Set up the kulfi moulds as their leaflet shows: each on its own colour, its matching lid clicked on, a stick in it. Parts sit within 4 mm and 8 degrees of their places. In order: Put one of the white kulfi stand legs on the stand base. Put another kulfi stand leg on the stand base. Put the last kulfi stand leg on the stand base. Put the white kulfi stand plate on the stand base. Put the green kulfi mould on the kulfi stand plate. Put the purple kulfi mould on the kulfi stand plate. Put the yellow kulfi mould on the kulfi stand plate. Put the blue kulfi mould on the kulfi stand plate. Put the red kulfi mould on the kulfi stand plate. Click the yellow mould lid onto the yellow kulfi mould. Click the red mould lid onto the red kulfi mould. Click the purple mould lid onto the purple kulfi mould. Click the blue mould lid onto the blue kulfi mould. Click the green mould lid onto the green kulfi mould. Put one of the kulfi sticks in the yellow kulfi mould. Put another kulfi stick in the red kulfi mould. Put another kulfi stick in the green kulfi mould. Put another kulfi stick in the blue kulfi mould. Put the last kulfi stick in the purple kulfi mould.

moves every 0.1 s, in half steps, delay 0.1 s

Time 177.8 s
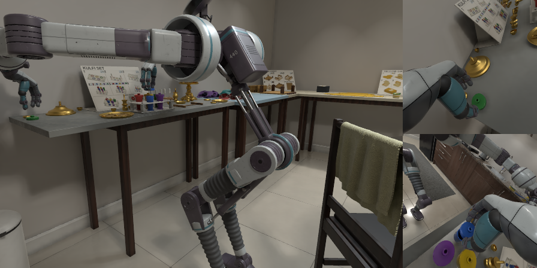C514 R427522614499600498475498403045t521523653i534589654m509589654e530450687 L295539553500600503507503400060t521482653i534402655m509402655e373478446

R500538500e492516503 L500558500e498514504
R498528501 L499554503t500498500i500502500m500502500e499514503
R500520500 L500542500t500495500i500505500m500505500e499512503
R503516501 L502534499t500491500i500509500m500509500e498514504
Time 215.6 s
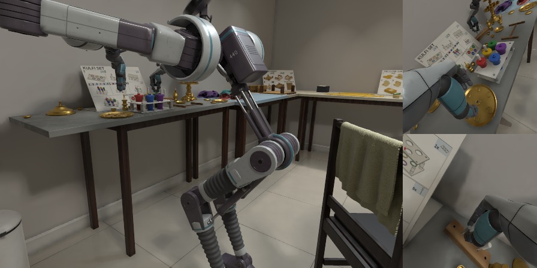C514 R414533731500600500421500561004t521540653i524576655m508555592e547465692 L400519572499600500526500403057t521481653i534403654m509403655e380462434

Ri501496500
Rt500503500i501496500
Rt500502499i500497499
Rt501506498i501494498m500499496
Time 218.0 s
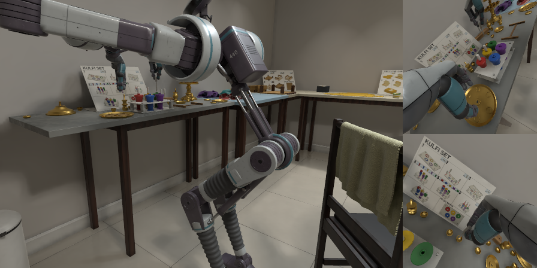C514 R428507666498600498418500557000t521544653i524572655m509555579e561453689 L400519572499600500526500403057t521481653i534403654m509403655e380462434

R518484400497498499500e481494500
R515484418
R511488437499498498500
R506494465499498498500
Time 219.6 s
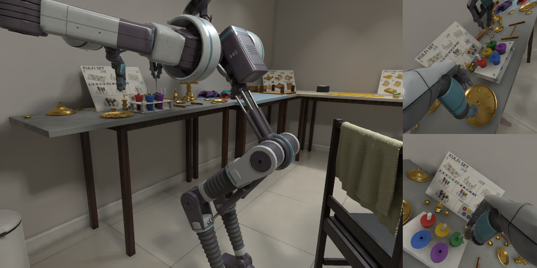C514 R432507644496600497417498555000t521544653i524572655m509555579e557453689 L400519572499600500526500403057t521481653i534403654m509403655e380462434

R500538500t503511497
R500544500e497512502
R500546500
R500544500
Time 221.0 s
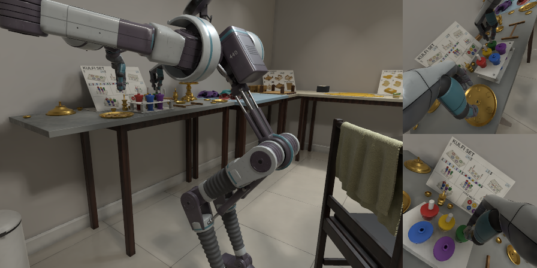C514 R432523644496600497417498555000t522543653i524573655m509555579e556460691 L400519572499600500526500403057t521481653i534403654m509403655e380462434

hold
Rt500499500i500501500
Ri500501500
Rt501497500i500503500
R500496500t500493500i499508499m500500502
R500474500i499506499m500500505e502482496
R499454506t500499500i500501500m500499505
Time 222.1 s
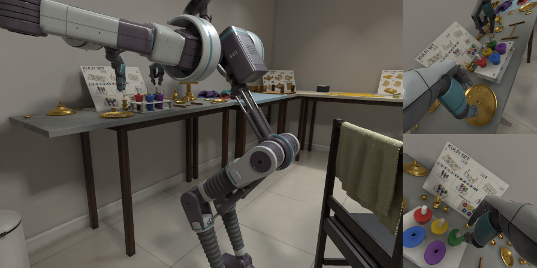C514 R431515653496600498417498555012t522535653i523581655m509554589e561459690 L400519572499600500526500403057t521481653i534403654m509403655e380462434

R492506611502502499500m500500503e528508498
R493504610502504499500
R495506609m500500502
R493504610
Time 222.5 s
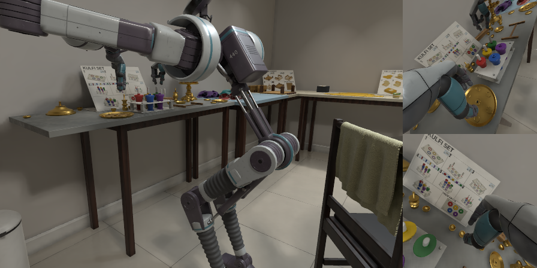C514 R430516676498600498418499557014t521534653i523582655m509555592e566461690 L400519572499600500526500403057t521481653i534403654m509403655e380462434

R492504611502502499500e503506501
R493506610502504499500e496502501
R493504610502504499500e494504502
R493506610503504501500e489506502
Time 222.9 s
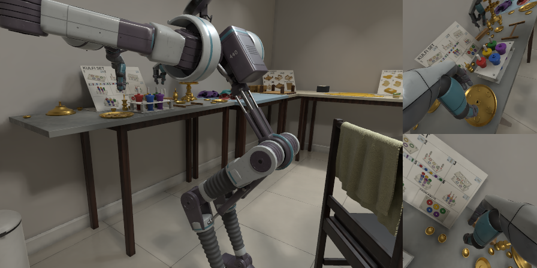C514 R428517699499600498419500558014t521534653i523582655m509554593e566462690 L400519572499600500526500403057t521481653i534403654m509403655e380462434

R493504610503504501500e485506503
R493506610e481506503
R492504608502502499500e473502503
R493506605e471500503
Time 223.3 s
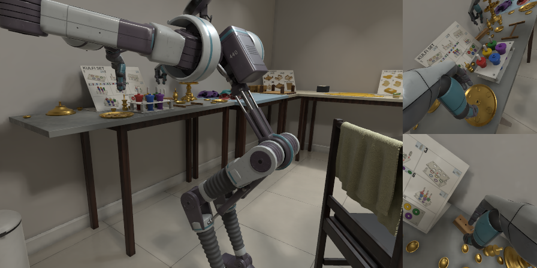C514 R427518722499600499420500560014t521534653i523582655m509554593e562463691 L400519572499600500526500403057t521481653i534403654m509403655e380462434

R494504588503502501500
R497502569
R498500537
hold
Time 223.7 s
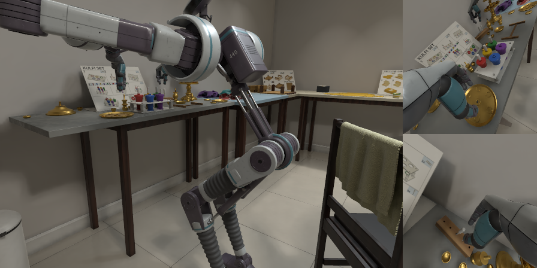C514 R426519739500600499420501561014t521534653i523582655m509554593e557464691 L400519572499600500526500403057t521481653i534403654m509403655e380462434

hold
hold
R491520497502500499500
R482542495
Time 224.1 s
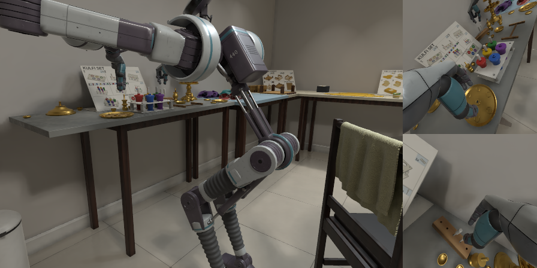C514 R425519739499600500420500561014t521534653i523582655m509554593e557464691 L400519572499600500526500403057t521481653i534403654m509403655e380462434

R484556494
R491552497t500501500i500499500
R496544498t500504500i500496500e496508501
R499532498
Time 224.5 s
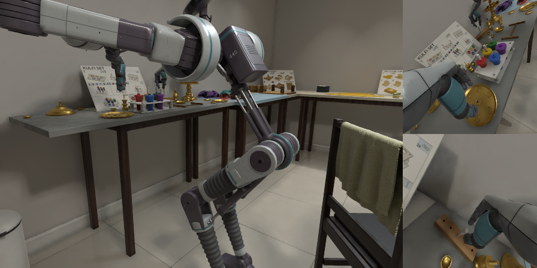C514 R422530738500600500420500561013t521534653i523582655m509554593e554468692 L399519572499600500526500403057t521481653i534403654m509403655e380462434

R500518500t500504500i500496500
Rt500504500i501496500
Ri501496500
Rt500504500i501496500
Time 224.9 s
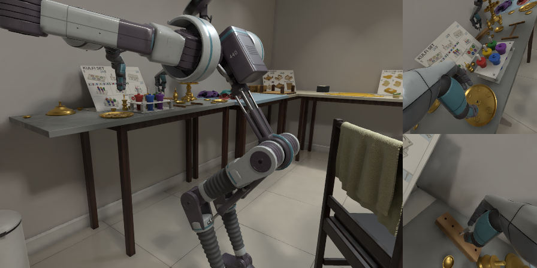C514 R422533738500600500420500561006t522539653i524577655m509554593e554468692 L400519572499600500526500403057t521481653i534403654m509403655e380462434

Rt500504500i500496500
Ri500496500
Rt500499500i499500500
Rt500503499i500496499m500500499
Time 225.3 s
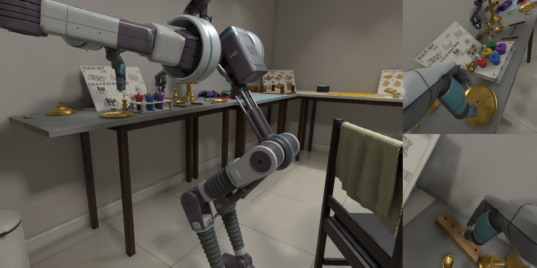C514 R422533738500600500420500561002t522542653i524574655m509554593e554468692 L400519572499600500526500403057t521481653i534403654m509403655e380462434

Rt500508497i501492497m500500496
Rt501512496i502489496
Rt501511497m500500496
Rm500500496
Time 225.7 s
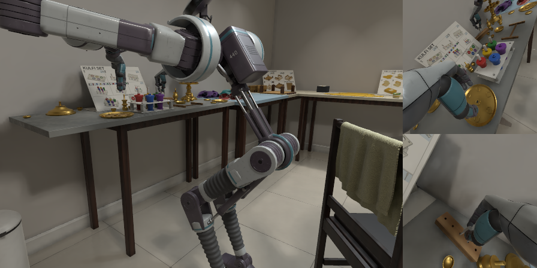C514 R422533738500600500420500561000t521543652i524572654m509554589e554468692 L400519572499600500526500403057t521481653i534403654m509403655e380462434

R500494500m500500496
R500466500m500500496
R499432496m500500496
R504414481
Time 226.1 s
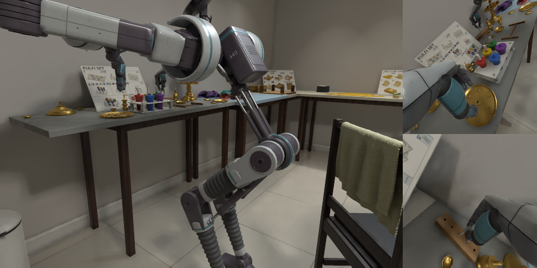C514 R422526738500600500420500561000t521544653i524572654m509555584e555466692 L400519572499600500526500403057t521481653i534403654m509403655e380462434

R511422459m500500496e518468495
R520448432e534474494
R524470410e544488495
R528488397500498500500m500501498e543498496
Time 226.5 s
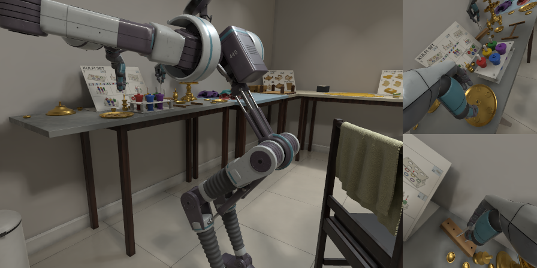C514 R426514725500600501420499561000t521544653i524572654m509555580e561462691 L400519572499600500526500403057t521481653i534403654m509403655e380462434

R530490396502496499500e542494494
R529490395e539492494
R528492393499496498500
R525490392
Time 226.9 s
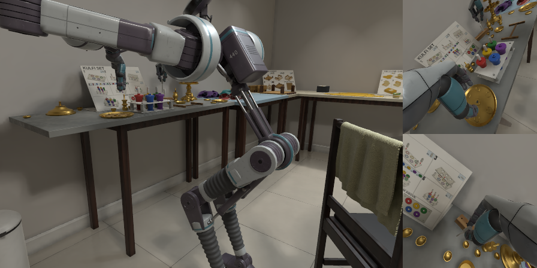C514 R432512704499600502419498559000t521544653i524572654m509556579e570461689 L400519572499600500526500403057t521481653i534403654m509403655e380462434

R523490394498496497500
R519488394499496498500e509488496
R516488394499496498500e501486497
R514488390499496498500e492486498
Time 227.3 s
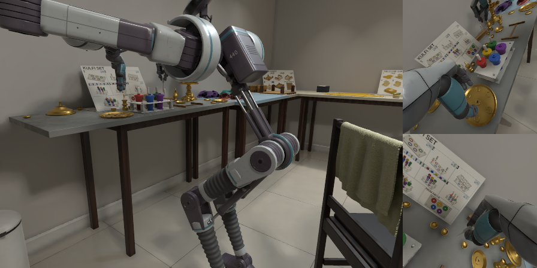C514 R437510682500600503418498557000t521544653i524572654m509556579e572460689 L400519572499600500526500403057t521481653i534403654m509403655e380462434

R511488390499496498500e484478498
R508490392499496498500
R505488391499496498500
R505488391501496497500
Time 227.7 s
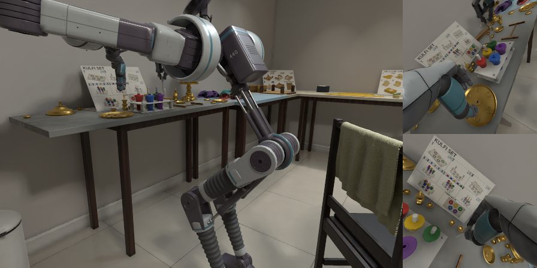C514 R439507660500600503416498555000t522549651i525566652m509556579e568456688 L400519572499600500526500403057t521481653i534403654m509403655e380462434

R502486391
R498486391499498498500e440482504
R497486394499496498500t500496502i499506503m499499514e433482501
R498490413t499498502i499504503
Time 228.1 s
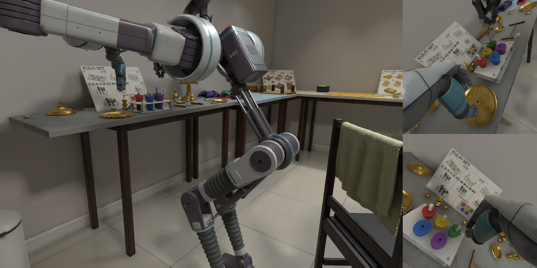C514 R439505637500600504415498553000t522549651i525567653m509555581e556451689 L400519572499600500526500403057t521481653i534403654m509403655e380462434

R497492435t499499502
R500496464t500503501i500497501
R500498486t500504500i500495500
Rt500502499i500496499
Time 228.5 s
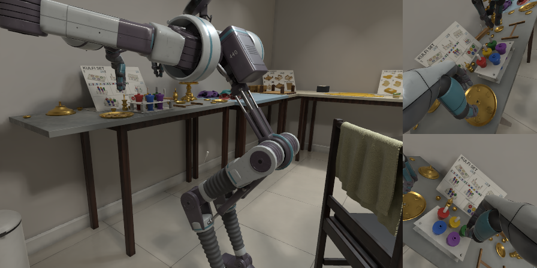C514 R439503628501600504415499553000t521549653i524569656m508555592e550448688 L400519572499600500526500403057t521481653i534403654m509403655e380462434

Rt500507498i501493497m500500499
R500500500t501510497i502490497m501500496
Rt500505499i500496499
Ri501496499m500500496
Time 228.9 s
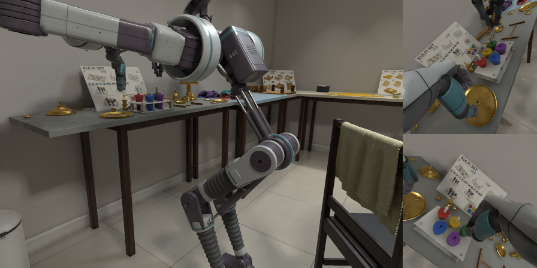C514 R439503628501600504415499553000t521551653i525567655m509555589e550448688 L400519572499600500526500403057t521481653i534403654m509403655e380462434

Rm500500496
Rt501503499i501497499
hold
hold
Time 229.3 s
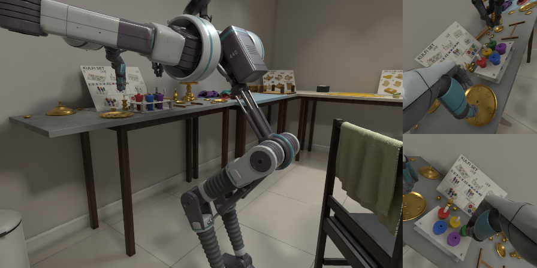C514 R439503628501600504415499553000t521550653i525567655m509555585e550448688 L400519572499600500526500403057t521481653i534403654m509403655e380462434

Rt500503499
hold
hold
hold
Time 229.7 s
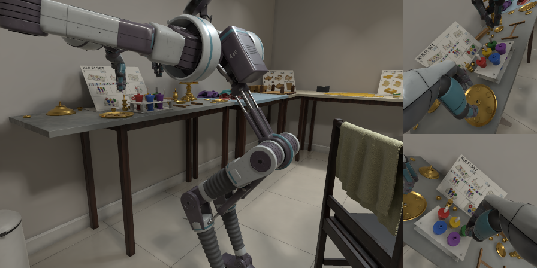C514 R439503628501600504415499553000t521550653i525567655m509555585e550448688 L400519572499600500526500403057t521481653i534403654m509403655e380462434

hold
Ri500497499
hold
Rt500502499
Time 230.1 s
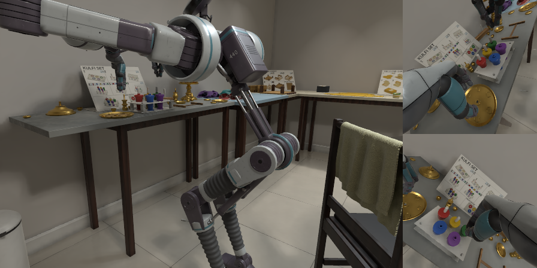C514 R439503628501600504415499553000t521550653i525567655m509555585e550448688 L400519572499600500526500403057t521481653i534403654m509403655e380462434

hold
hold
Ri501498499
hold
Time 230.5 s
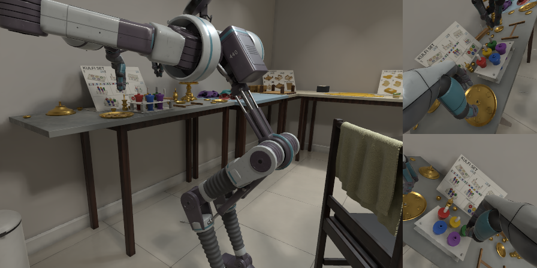C514 R439503628501600504415499553000t521550653i525567655m509555585e550448688 L400519572499600500526500403057t521481653i534403654m509403655e380462434

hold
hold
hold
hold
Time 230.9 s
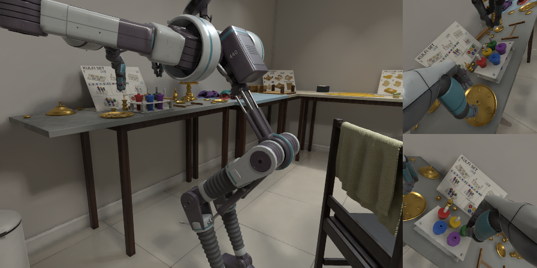C514 R439503628501600504415499553000t521550653i525567655m509555585e550448688 L400519572499600500526500403057t521481653i534403654m509403655e380462434

hold
R501500504
R498504530t500500499i500499500m500500501
R498508559500502500500t500492500i499507501m500500504
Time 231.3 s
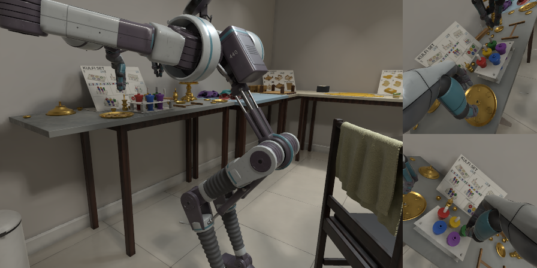C514 R439504630501600504415499553000t521550653i525567655m509555585e551449688 L399519572499600500526500403057t521481653i534403654m509403655e380462434

R497514586t500485500i498514500m500500507
R496516603498502501500t500484501i498515500e557532503
R496518610498502501500m500500504e559532502
R496514610499504503500i499505500e553530501
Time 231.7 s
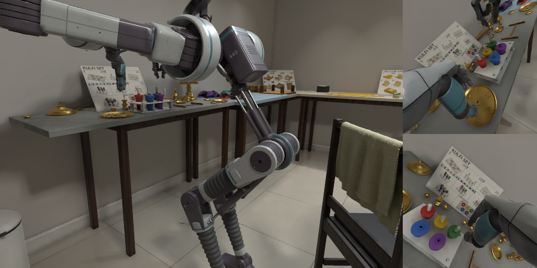C514 R438506650501600503416500554013t521535653i524582655m509555592e562456689 L400519572499600500526500403057t521481653i534403654m509403655e380462434

R496516610501504502500e543528500
R495516611501504502500e536526500
R495516611500504500500e532524501
R496516610498504501500e523520499
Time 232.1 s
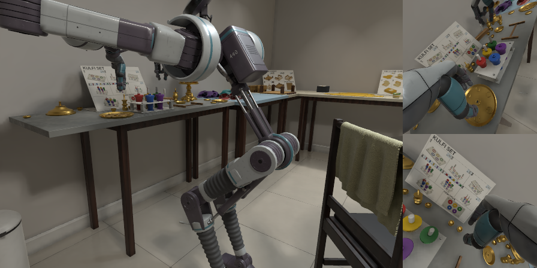C514 R437510673501600502417500556016t521533653i523583655m509554593e570461689 L400519572499600500526500403057t521481653i534403654m509403655e380462434

R496514610t500501500e521514498
R496514610501504502500
R496516610501506502500
R495518609
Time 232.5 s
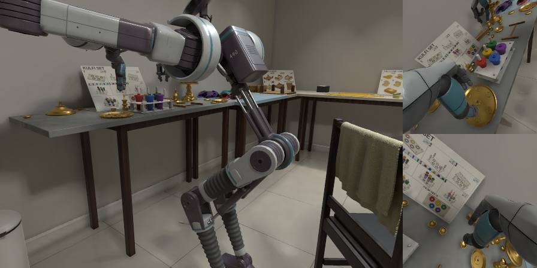C514 R436513696501600501419500558015t521534653i523583655m509554593e572465689 L400519572499600500526500403057t521481653i534403654m509403655e380462434

R493516610501504502500
R496516610500504500500e489504502
R496514610499504503500e485502503
R495514609499504503500e479504504
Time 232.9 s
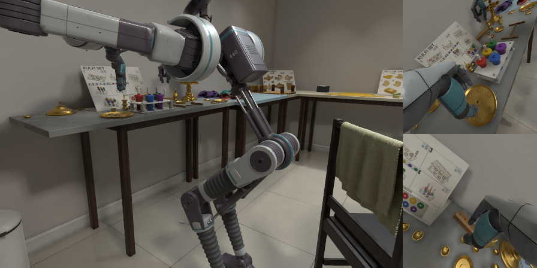C514 R435516719501600500420501560015t521534653i523583655m509554593e570466690 L400519572499600500526500403057t521481653i534403654m509403655e380462434

R495516609e474506505
R495514604503502501500
R496514589
R496508567501502502500
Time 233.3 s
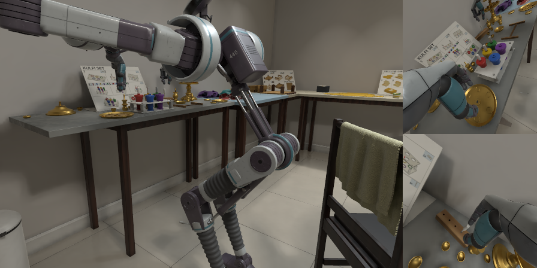C514 R434519740500600499421501561015t521534653i523583655m509554593e565468691 L400519572499600500526500403057t521481653i534403654m509403655e380462434

R498504537
hold
hold
R499500498
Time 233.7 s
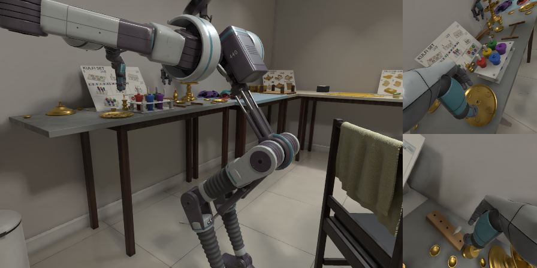C514 R433520745500600499421500562015t521534653i523583655m509554593e563468691 L400519572499600500526500403057t521481653i534403654m509403655e380462434

R497504499
R485520496
R476536492
R476548492
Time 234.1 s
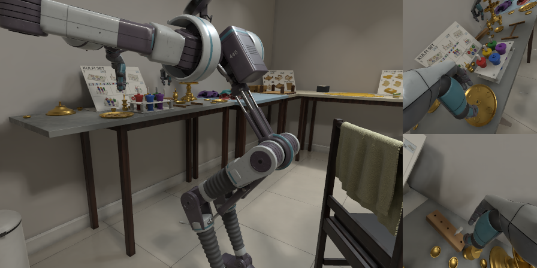C514 R431523744500600499421500562015t521534653i523583655m509554593e561469692 L400519572499600500526500403057t521481653i534403654m509403655e380462434

R482550495t500502500i500498500e488506503
R493546497t500505500i500495500e491504501
R499534498t500505500e498510501
R502518499t500505500i500495500
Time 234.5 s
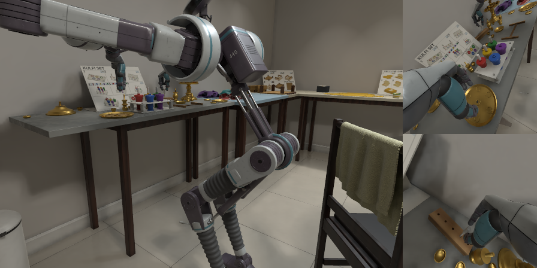C514 R429532743500600499422500562009t521537653i523579655m509554593e559471692 L400519572499600500526500403057t521481653i534403654m509403655e380462434

R500506500t500504500i501495500
Rt500504500i501495500
Rt500504500i501495500
Rt500505500i501495500
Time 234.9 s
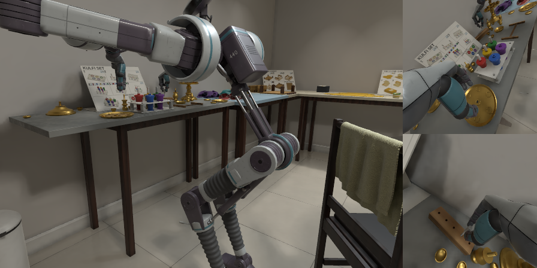C514 R429533743500600499421500562002t521542653i524574655m509554593e559472692 L400519572499600500526500403057t521481653i534403654m509403655e380462434

Rt500501500i500498500
Rt500504498i500494498m500500499
Rt501509497i501490496m500499496
Rt501512496i502488496
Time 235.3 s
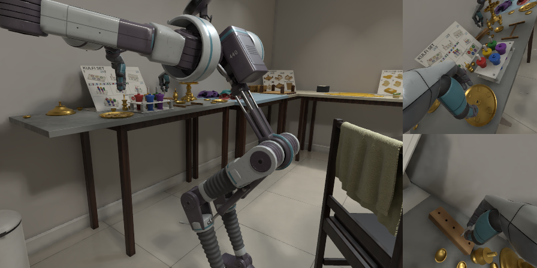C514 R429533743500600499421500562000t521542653i524572655m509554592e559472692 L400519572499600500526500403057t521481653i534403654m509403655e380462434

Rm500500496
Rt501512497m500500496
Rm500500496
R500494500m500500496
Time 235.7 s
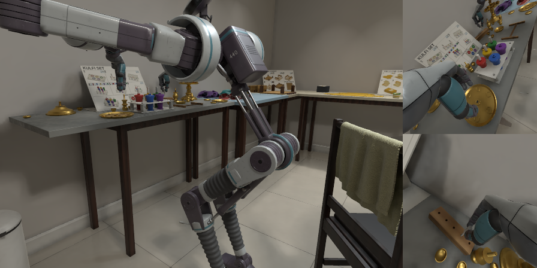C514 R429533743500600499421500562000t521543653i524572655m509554586e559472692 L400519572499600500526500403057t521481653i534403654m509403655e380462434

R500466500
R501436494m500500496
R506428472
R513442443500498500500m500500496e530478495
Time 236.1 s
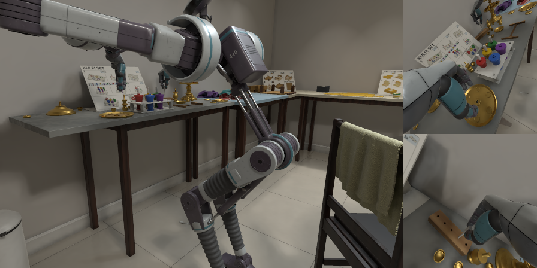C514 R429523741499600500421500562000t521543653i524572655m509554582e560469692 L400519572499600500526500403057t521481653i534403654m509403655e380462434

R518462419500496500500e543482493
R523480401500494500500e548488492
R523488394499492498500m500502498
R524488391499492498500
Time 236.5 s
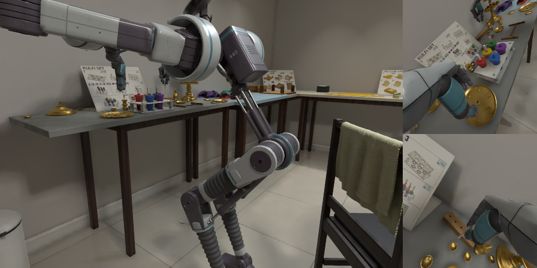C514 R434517722499600501419499559000t521543653i524572655m509555579e570467690 L400519572499600500526500403057t521481653i534403654m509403655e380462434

R521488390497492499500
R522488392498492501500
R519488391498490501500e524496493
R517488391497490499500e518494495
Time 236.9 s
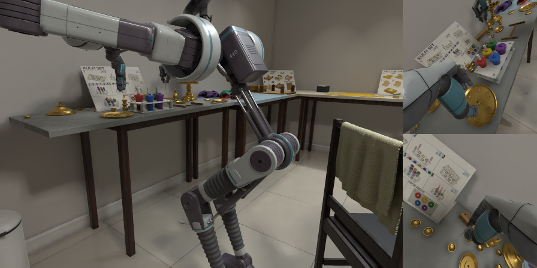C514 R438515700498600501416498554000t521543653i524572655m509556578e577467689 L400519572499600500526500403057t521481653i534403654m509403655e380462434

R511486390497490499500e509488496
R508486389497490499500
R507484390497490499500
R505484389497490499500
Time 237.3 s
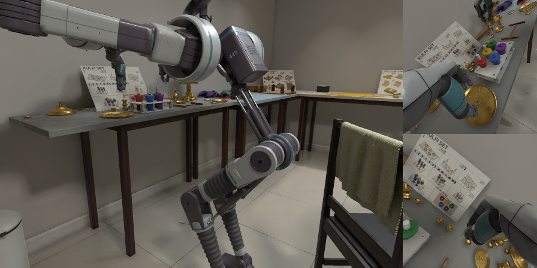C514 R440511677498600500412498548000t521543653i524572655m509556578e578465688 L400519572499600500526500403057t521481653i534403654m509403655e380462434

R503486388499490498500
R498484388500490500500e471476503
R497484390498492501500e462470501
R495482391498492501500
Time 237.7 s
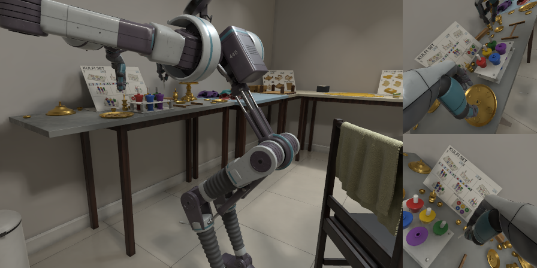C514 R441508655497600501410497543000t521543653i524572655m509556578e573461689 L400519572499600500526500403057t521481653i534403654m509403655e380462434

R494484389497492499500
R493484395497492499500t503511496
R492486412e445470500
R492490433500496500500e457472500
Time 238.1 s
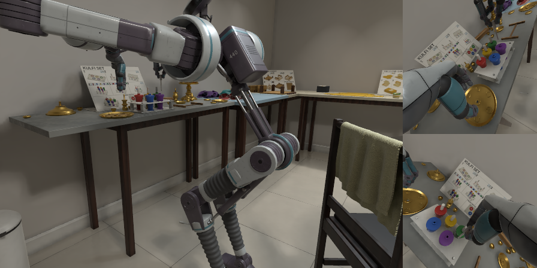C514 R439505633497600500408497538000t522543653i524572655m509556578e562456689 L400519572499600500526500403057t521481653i534403654m509403655e380462434

R495494463e473482499
hold
hold
R501500502
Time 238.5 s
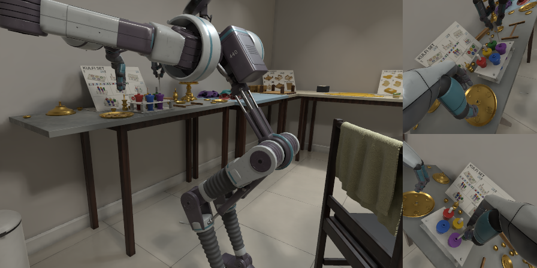C514 R439504629497600500407497537000t522543653i524572655m509556578e558453689 L400519572499600500526500403057t521481653i534403654m509403655e380462434

R502500499
R502508499501500504500
R504514499502500511500
R506510501502500511500
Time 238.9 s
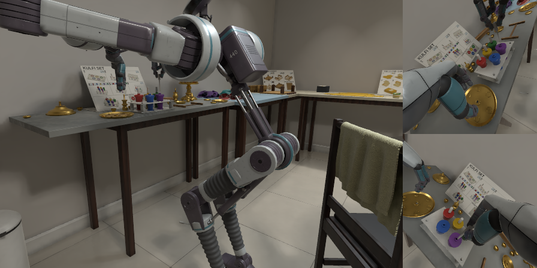C514 R439506629494600501407494537000t522543653i524572655m509556578e560455689 L399519572499600500526500403057t521481653i534403654m509403655e380462434

R503504501
hold
hold
hold
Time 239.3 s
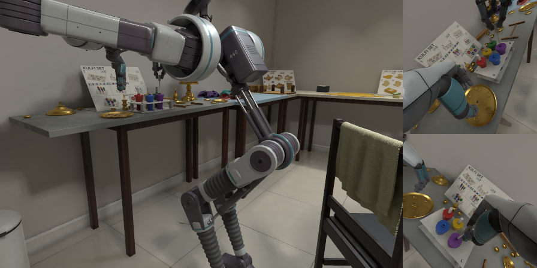C514 R439506629491600501408491537000t522543653i524572655m509556578e561456690 L400519572499600500526500403057t521481653i534403654m509403655e380462434

hold
R500502500
R499506498
R499512498
R499516498
